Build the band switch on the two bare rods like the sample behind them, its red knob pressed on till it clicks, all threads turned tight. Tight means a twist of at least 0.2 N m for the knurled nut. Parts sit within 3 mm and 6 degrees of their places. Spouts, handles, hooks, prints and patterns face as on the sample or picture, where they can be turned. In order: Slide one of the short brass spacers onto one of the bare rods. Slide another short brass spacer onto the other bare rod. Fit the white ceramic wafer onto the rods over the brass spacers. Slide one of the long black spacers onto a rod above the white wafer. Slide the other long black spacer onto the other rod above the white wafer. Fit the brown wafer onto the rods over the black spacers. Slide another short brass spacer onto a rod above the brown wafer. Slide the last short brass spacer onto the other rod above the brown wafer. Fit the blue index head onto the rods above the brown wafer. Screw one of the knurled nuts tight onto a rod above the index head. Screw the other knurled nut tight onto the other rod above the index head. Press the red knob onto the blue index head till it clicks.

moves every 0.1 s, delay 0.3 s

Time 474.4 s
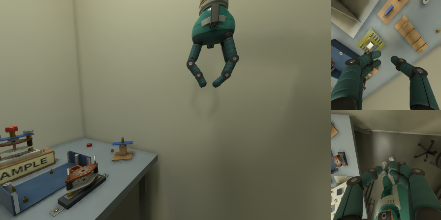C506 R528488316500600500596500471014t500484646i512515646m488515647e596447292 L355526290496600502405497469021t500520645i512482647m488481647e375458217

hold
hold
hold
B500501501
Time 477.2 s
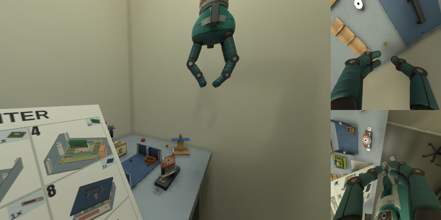C506 R528488316500600500596500471014t500484646i512515646m488515647e596447292 L355535290496600502406497467021t500520645i512482647m488481647e374460218

hold
L500506500
L500514500
L499525501
L499533502
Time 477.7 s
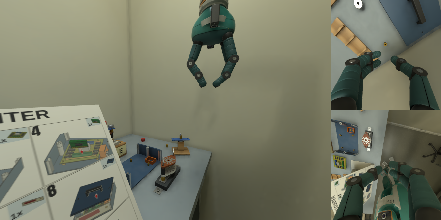C506 R528488316500600500596500471014t500484646i512515646m488515647e596447292 L355535290496600503406497467021t500520645i512482647m488481647e374460218

L500537501
L500534500
L500526500
L500517500
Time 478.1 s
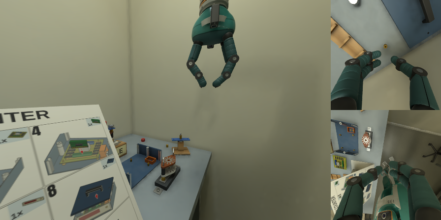C506 R528488316500600500596500471014t500484646i512515646m488515647e596447292 L355547291496600502406497467021t500520645i512482647m488481647e374466221

L500508500
hold
hold
L500500500
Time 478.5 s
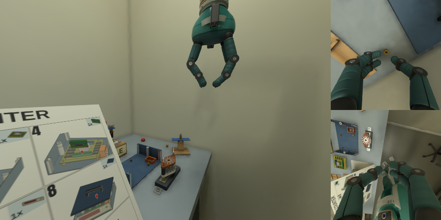C506 R528488316500600500596500471014t500484646i512515646m488515647e596447292 L355557291496600502406497467021t500520645i512482647m488481647e375471222

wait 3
L500501499
L499503498
L498504498
L498504498
L499505498
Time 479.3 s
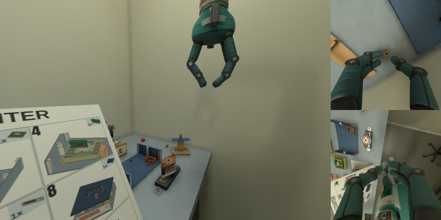C506 R528488316500600500596500471014t500484646i512515646m488515647e596447292 L355558290496600502406497467021t500520645i512482647m488481647e375471222

L499506499
L500506500
L500505500
L500505500
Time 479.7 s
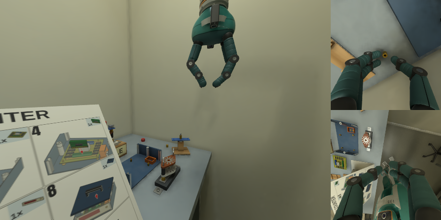C506 R528488316500600500596500471014t500484646i512515646m488515647e596447292 L354560290496600503406497467021t500520645i512482647m488481647e375472222

L500506500
L501506500
L500505500
L500505500
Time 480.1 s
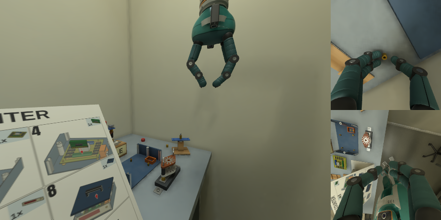C506 R528488316500600500596500471014t500484646i512515646m488515647e596447292 L354562290496600502406497467021t500520645i512482647m488481647e375473222

L500500500
hold
hold
Li500499500
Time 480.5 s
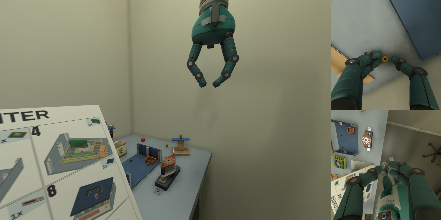C506 R528488316500600500596500471014t500484646i512515646m488515647e596447293 L354564290496600503406497467021t500520645i512483646m488482647e375474223

hold
hold
Lt500495500i500504500m500506500
hold
